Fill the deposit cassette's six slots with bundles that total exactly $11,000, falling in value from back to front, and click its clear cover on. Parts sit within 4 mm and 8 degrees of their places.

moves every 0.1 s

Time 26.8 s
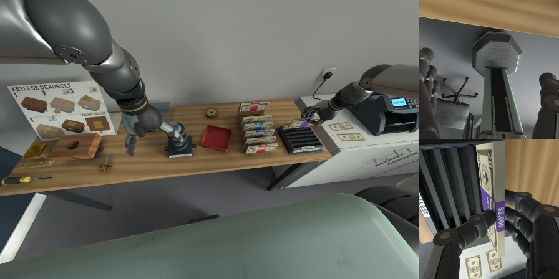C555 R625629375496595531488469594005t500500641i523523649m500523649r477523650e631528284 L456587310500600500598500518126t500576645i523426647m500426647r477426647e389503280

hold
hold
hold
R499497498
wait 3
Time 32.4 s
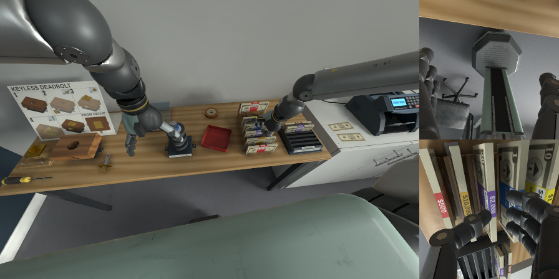C555 R564631360496594533488467594018t500494643i523530647m500529647r477529647e615518302 L456587310500600500598500518126t500576645i523426647m500426647r477426647e389503280

R498517499
R499519498
R499516498
R500509498
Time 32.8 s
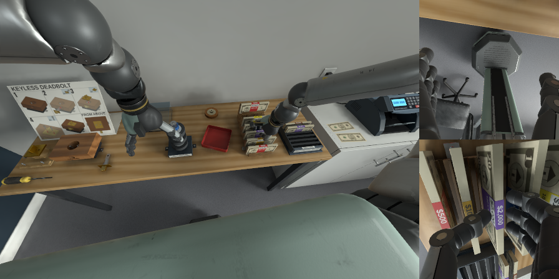C555 R563639360496595532489468594018t500494643i523530647m500529647r477529647e613521306 L456587310500600500598500519126t500576645i523426647m500426647r477426647e389503280

R500502499
hold
hold
hold
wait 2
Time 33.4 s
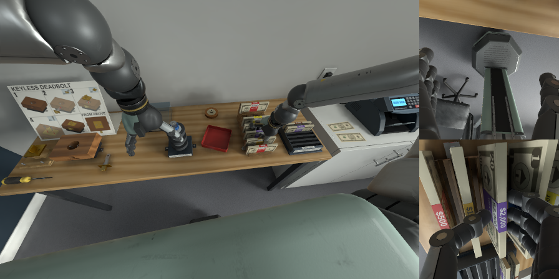C555 R563640360496595532489467594018t500494643i523530647m500529647r477529647e613522306 L456587310500600500598500518126t500576645i523426647m500426647r477426647e389503280

R500500499
hold
hold
Rt500500501
Rt500499501
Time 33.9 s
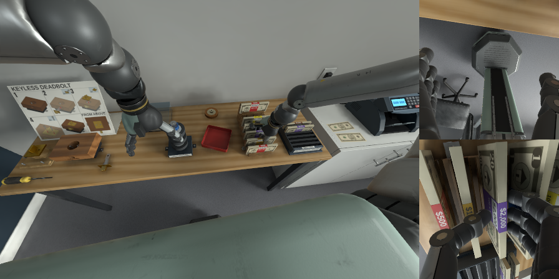C555 R563640360496594532489467594018t500494643i523530647m500529647r477529647e613522306 L456587310500600500598500518126t500576645i523426647m500426647r477426647e389503280

Ri500496501m500496501r500496501
Rt500511493
Ri500495501m500496501r500496501
Ri500494501m500495501r500494501
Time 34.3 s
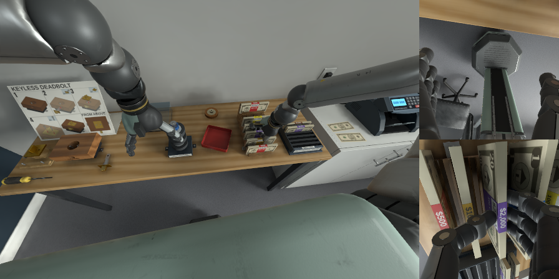C555 R563640360496595532489467594007t500501639i523526648m500526648r477526648e613522306 L456587310500600500598500518126t500576645i523426647m500426647r477426647e389503280

Ri500493500m500494500r500494500
Ri500493499m500494500r500493500
Ri500493499m500493500r500492499
Rr500493499
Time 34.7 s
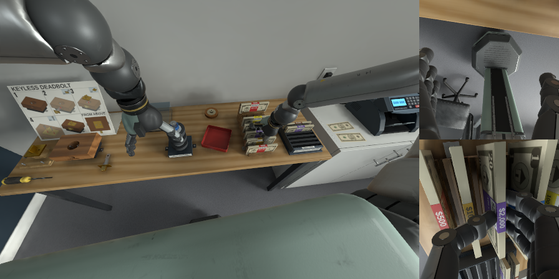C555 R563640360496594533489467594005t500501639i523523649m500523649r477523649e613522306 L456587310500600500598500518126t500576645i523426647m500426647r477426647e389503280

Rr500494499
Rt500505497r500495499
Ri500495499m500496499
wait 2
R499495499
R500489499
R501479499
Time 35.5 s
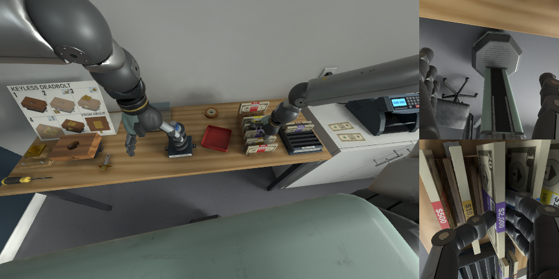C555 R564637360496595532489467594005t500500639i523523649m500523649r477523649e613521305 L456587310500600500598500518126t500576645i523426647m500426647r477426647e389503280

R504471499
R518470501
R533474503
R544483504
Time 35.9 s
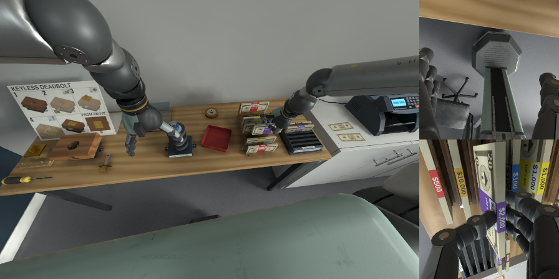C555 R573626361496594533489467594005t500501639i523523649m500523649r477523649e621518296 L456587310501600500598499518126t500576645i523426647m500426647r477426647e389503280

R549490505
R550494505
R550494504501500499500
R550493504
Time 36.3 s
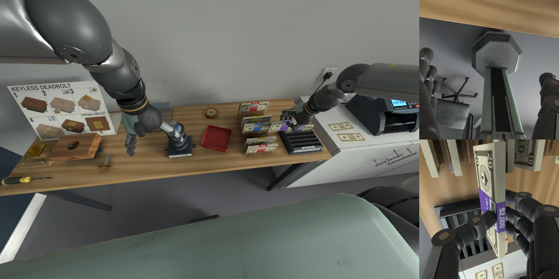C555 R595624364495594533488466593005t500501639i523523649m500523649r477523649e631525282 L456587310501600500598500518126t500576645i523426647m500426647r477426647e389503280

R550492504
R549493504
R548494503
R546499503
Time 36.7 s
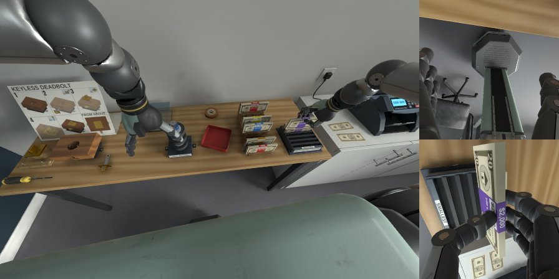C555 R616622367495594534488466593005t500501639i523523649m500523649r477523649e637535273 L456587310501600500598500518126t500576645i523426647m500426647r477426647e389503280

R540505502
R526512500
R511515499
R502512499
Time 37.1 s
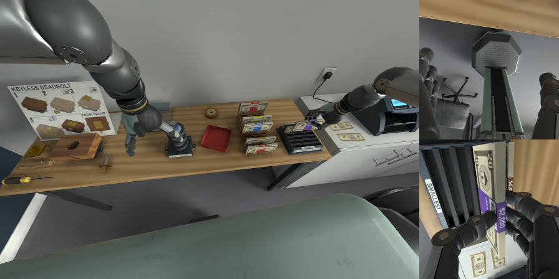C555 R626628368496594534488466593005t500501639i523523649m500523649r477523649e637538273 L456587310500600500598500518126t500576645i523426647m500426647r477426647e389503280

R499507499
R499502498
hold
hold
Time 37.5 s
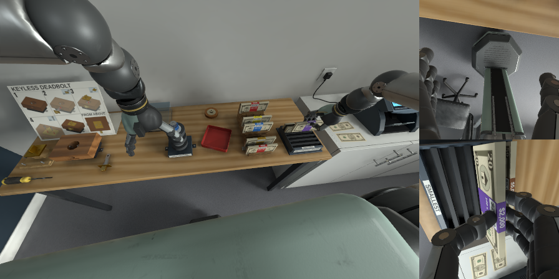C555 R626630368496594534488466593005t500501639i523523649m500523649r477523649e637537273 L456587310500600500598500518126t500576645i523426647m500426647r477426647e389503280

hold
hold
hold
R499498497
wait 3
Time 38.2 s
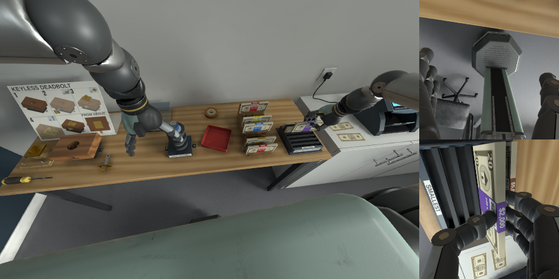C555 R626630368496594534488466593005t500501639i523523649m500523649r477523649e637538273 L456587310500600500598500518126t500576645i523426647m500426647r477426647e389503280

R502499497504500500500e506539487
R499502497506500501500
R497507496507499501500e500570480
R500507495508499500500
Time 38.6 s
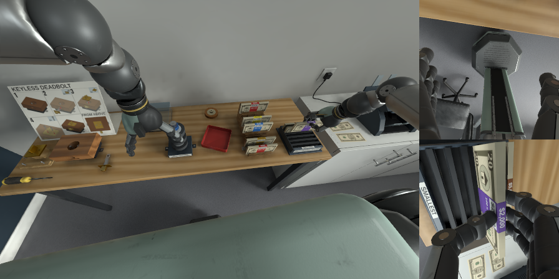C555 R625631368495591541488459590005t500501639i523523649m500523649r477523649e638560266 L456587310500600500598500518126t500576645i523426647m500426647r477426647e389503280

R500508496508500500500
R499510498
R499514499
R499514500
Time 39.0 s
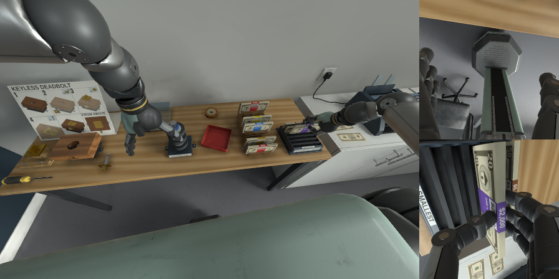C555 R626636368495588547488453587005t500501639i523523649m500523649r477523649e637570261 L456587310501600500598500518126t500576645i523426647m500426647r477426647e389503280

R499513499
R500513498501500500500
R500513498
R499514498
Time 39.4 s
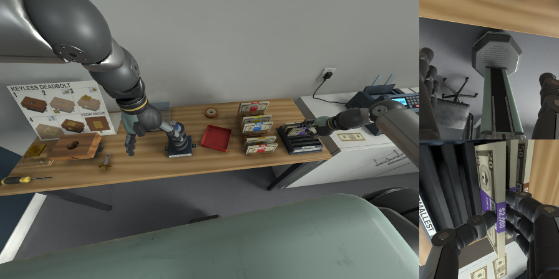C555 R626642368495588547488452587005t500501639i523523649m500523649r477523649e637573260 L456587310500600500598500518126t500576645i523426647m500426647r477426647e389503280

R499512499
R499511498
R499507498
R499504497
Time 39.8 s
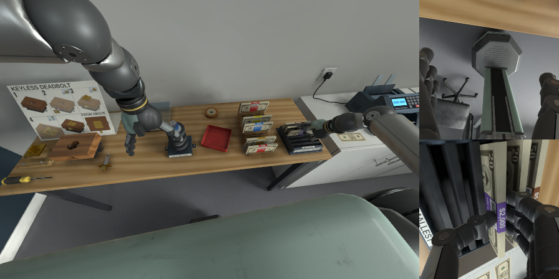C555 R626647369495588548488452587005t500501639i523523649m500523649r477523649e636575260 L456587310500600500598500518126t500576645i523426647m500426647r477426647e389503280

hold
hold
Rt500495503i500504500m500504500r500504500
Rt500491505i500507500m500507500r500507500
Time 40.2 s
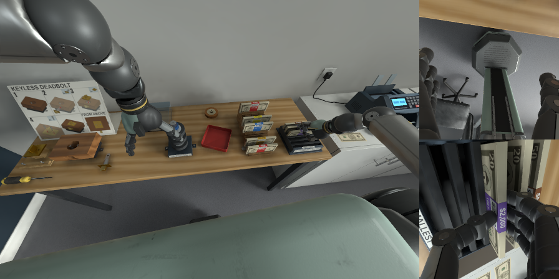C555 R626647368495588548488452587008t500500639i523526649m500525650r477525649e636575260 L456587310500600500598500518126t500576645i523426647m500426647r477426647e389503280

Rt500488506i500507500m500507500r500507500
Rt500493503
Rt500499501i500500499m500500499r500500499
Rm500500499
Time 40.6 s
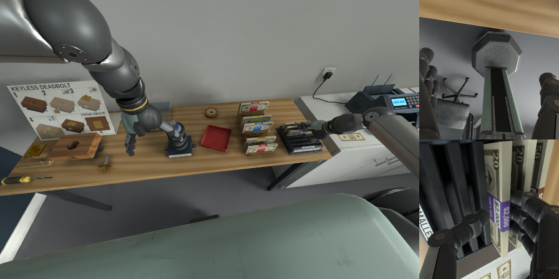C555 R626648368495588548488452587020t500492643i523530649m500530649r477530649e636575260 L456587310500600500598500518126t500576645i523426647m500426647r477426647e389503280

Ri500500499m500500499r500500499
Rt500502500i500500499m500500499r500500499
Rm500499499r500500499
Ri500499499m500499499
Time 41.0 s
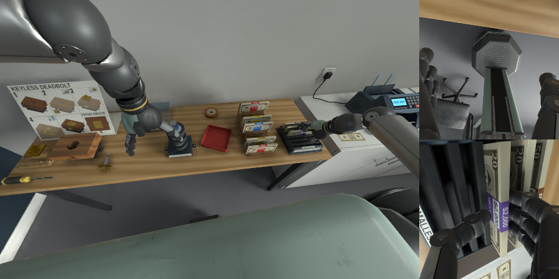C555 R626648368495588548488452587017t500494643i523529648m500529648r477529648e636575260 L456587310500600500598500518126t500576645i523426647m500426647r477426647e389503280

hold
hold
hold
R499492499
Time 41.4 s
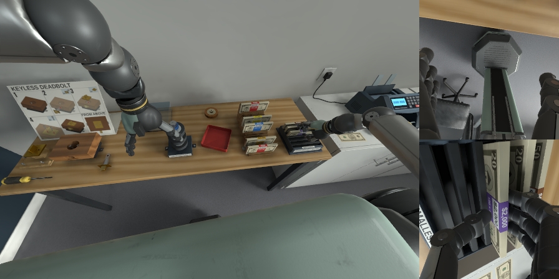C555 R626648368495588548488452587017t500494643i523529647m500529647r477529647e636575260 L456587310500600500598500518126t500576645i523426647m500426647r477426647e389503280

R499484499
R497473500
R491465500i500501500
R478463503499500500500m500501499r500500499
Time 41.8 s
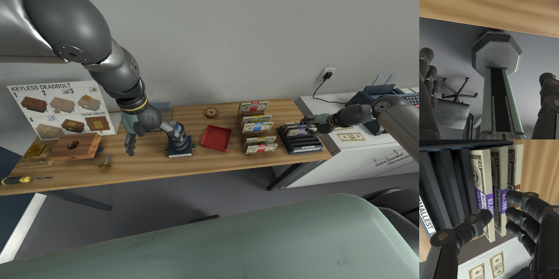C555 R623636369495588548488452587017t500494643i523529647m500529647r477529647e637571261 L456587310500600500598500518126t500576645i523426647m500426647r477426647e389503280

R466468505497500500500
R464476506497500500500
R469486503497500500500
R472492502497500500500e493506520
